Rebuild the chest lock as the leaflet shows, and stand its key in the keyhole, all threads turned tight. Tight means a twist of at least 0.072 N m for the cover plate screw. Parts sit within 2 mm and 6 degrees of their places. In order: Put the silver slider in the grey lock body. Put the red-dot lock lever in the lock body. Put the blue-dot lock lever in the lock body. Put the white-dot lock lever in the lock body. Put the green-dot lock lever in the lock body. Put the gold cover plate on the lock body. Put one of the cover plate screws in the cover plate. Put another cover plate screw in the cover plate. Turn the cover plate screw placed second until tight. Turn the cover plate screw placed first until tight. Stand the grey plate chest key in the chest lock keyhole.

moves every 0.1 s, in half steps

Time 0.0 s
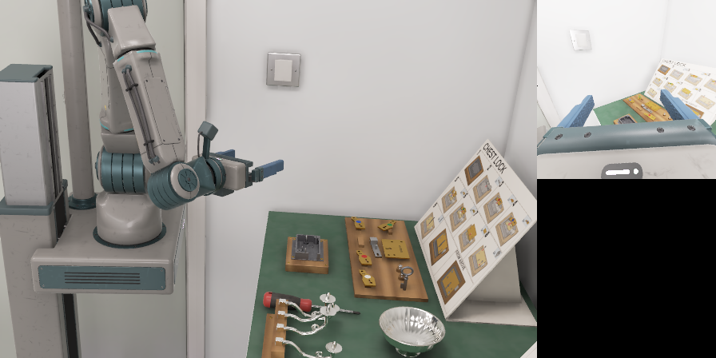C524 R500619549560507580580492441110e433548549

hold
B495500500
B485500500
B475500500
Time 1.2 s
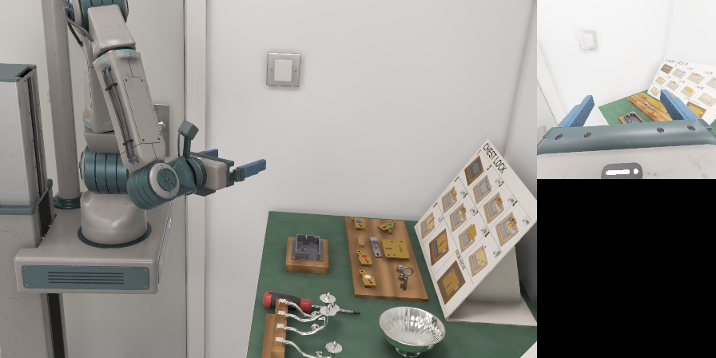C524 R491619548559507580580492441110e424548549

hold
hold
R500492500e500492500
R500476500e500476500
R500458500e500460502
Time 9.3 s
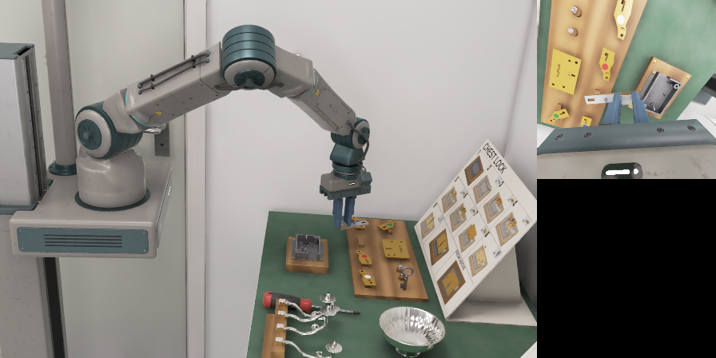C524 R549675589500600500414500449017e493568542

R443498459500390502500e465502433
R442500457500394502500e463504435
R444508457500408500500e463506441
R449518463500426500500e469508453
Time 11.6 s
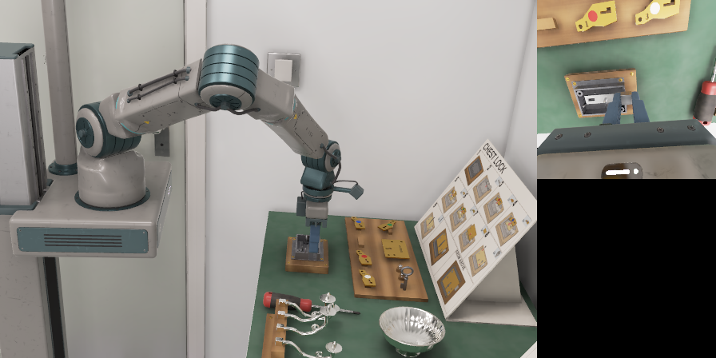C524 R534685577500600500493500400017e486573525

R498510498
R500512500
R500512500
R500500500
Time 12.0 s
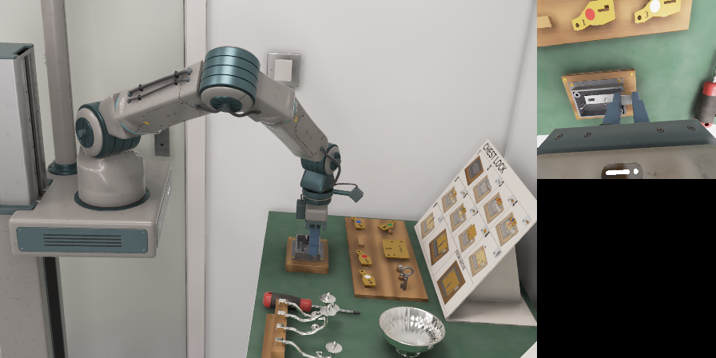C524 R533686577500600500493500400017e486574525

hold
hold
hold
hold
hold
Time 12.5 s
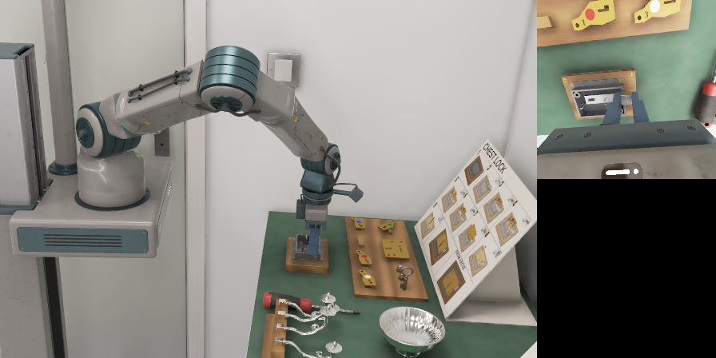C524 R533686577500600500493500400017e486574525

R500494502
R500488502
R502486500
R500490498
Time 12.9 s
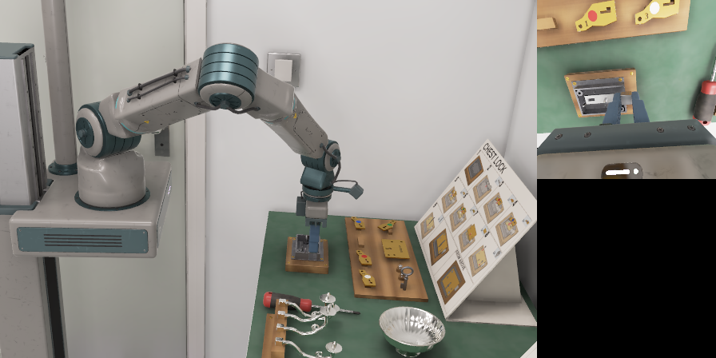C524 R533684577500600500493500400017e486573525

R500494498
hold
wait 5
R500502500
R500506500
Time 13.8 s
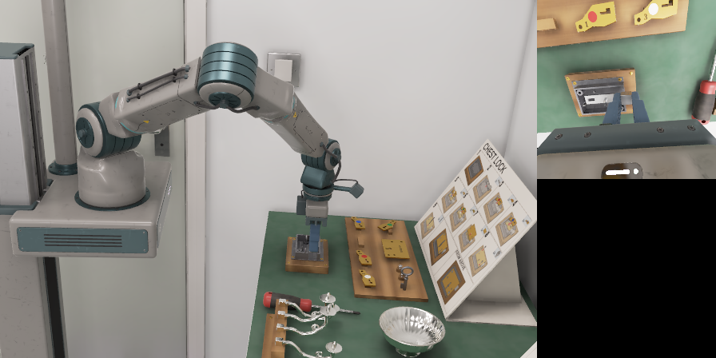C524 R533684577500600500493500400017e485572525

R500510502
R500510502
R500510500
R500510500
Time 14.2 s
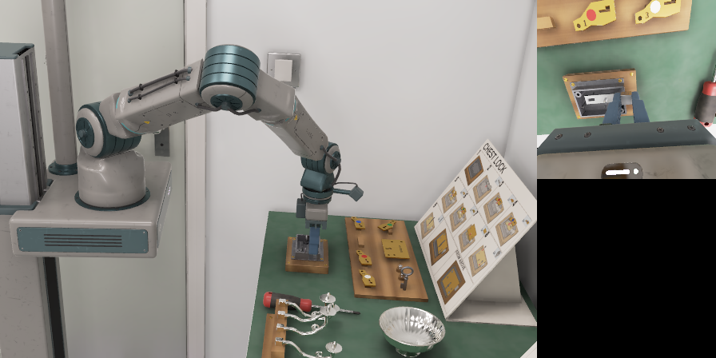C524 R533686577500600500493500400017e486573525

R500512500
R500500500
hold
hold
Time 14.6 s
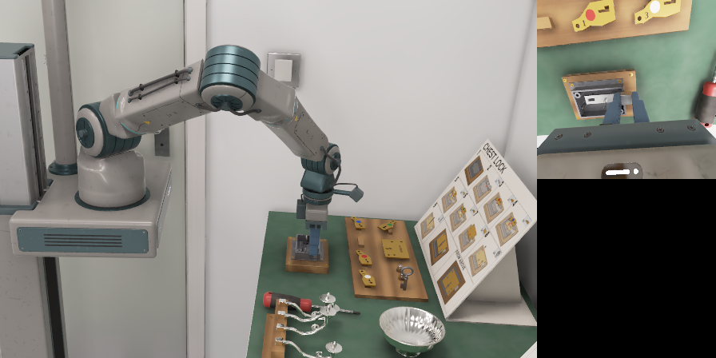C524 R534686577500600500493500400017e486573525

hold
hold
hold
R500492502
R500486500
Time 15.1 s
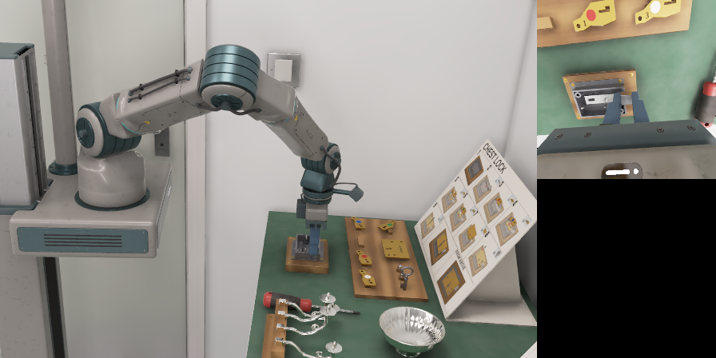C524 R534685577500600500493500400017e486573526

R500484500
R500488500
R500494500
hold
